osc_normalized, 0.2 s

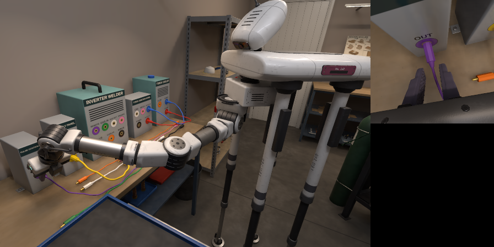R 971 115 91, 41 -37 -83, -67 -74 0, 24. Base. Camera 611 782 558, -19 -90 -39, -98 19 3

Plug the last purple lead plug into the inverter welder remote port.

[-0.155, -0.016, 0.118, 0.000, -0.001, -0.122, 0.51, 0.000, 0.000, 0.000]
